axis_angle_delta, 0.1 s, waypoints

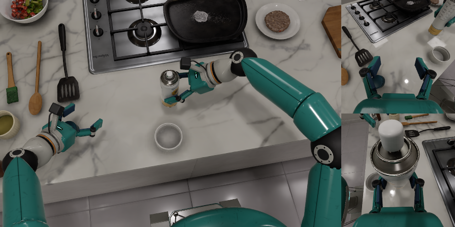R 566 82 160, 8 79 -60, 99 -11 0, 51. L 533 329 159, 63 -53 -57, -64 -77 1, 84. Camera 200 142 954, 35 -6 -94, -17 -98 0

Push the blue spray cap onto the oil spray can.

right position: 0.0 0.0 0.0; rotation: 0.04 0.41 -0.91 0.2; gripper: 4.1
left position: -0.1 4.1 -3.4; rotation: 0.05 -0.01 1.00 6.0
